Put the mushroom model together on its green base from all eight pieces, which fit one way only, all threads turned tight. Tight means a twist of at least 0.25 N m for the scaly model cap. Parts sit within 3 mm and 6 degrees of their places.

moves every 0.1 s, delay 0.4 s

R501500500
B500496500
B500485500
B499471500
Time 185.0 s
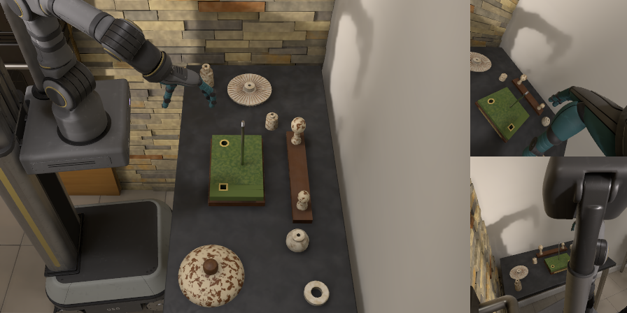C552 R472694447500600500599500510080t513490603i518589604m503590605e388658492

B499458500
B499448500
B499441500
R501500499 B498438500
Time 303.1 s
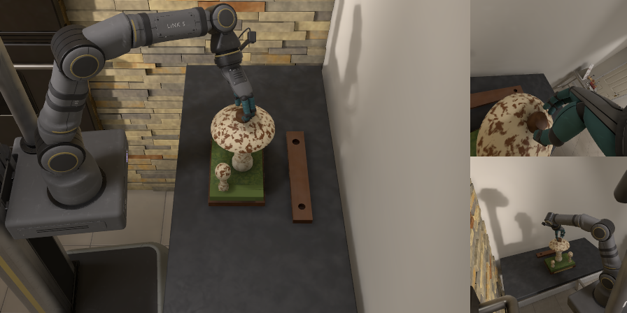C552 R502712463501600500538499407049t512508604i520570605m505570605e419662450

R478482495
R477487495
R480491495
R484494496
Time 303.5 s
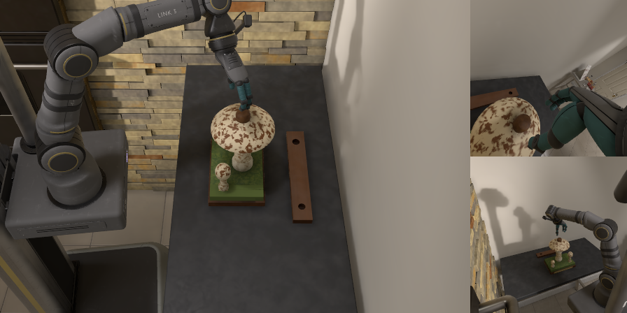C552 R497703462501600500538499407060t512503604i520575605m505575605e415661449

R491497497t501501500
hold
R500500499
hold
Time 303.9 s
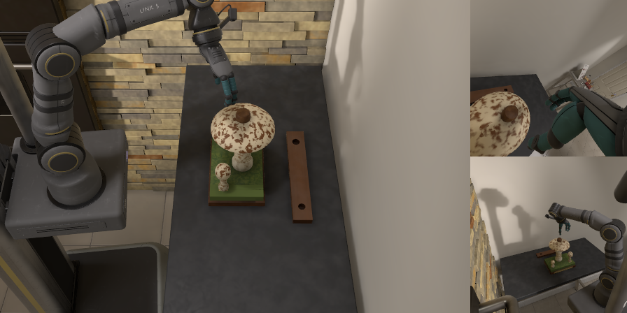C552 R489699460501600500538499407060t512502604i520575605m505575605e408659446

hold
hold
hold
hold
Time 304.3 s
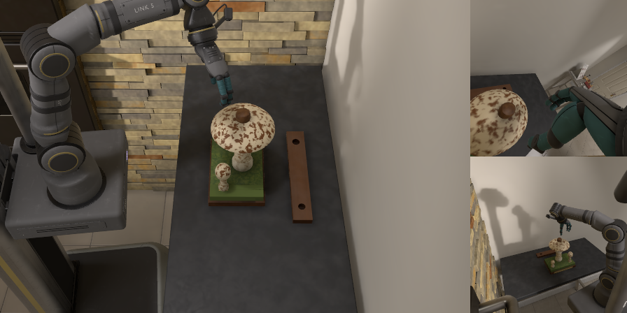C552 R489699460501600500538499407060t513503604i520575605m505575605e407659446

hold
hold
hold
hold
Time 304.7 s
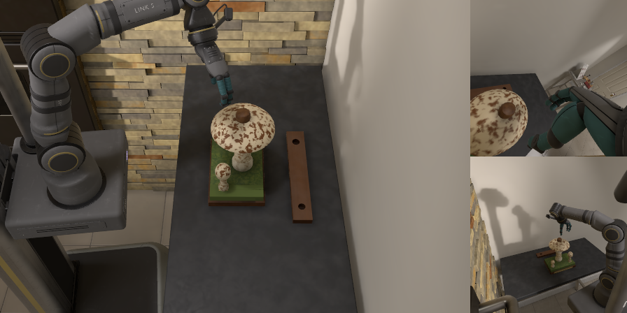C552 R489699460500600500538499407060t513503604i520575605m505575605e407659446

hold
hold
hold
hold
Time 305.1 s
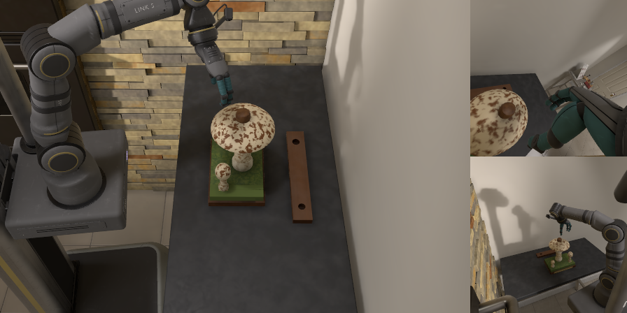C552 R489699460500600500538499407060t513503604i520575605m505575605e407659446

done
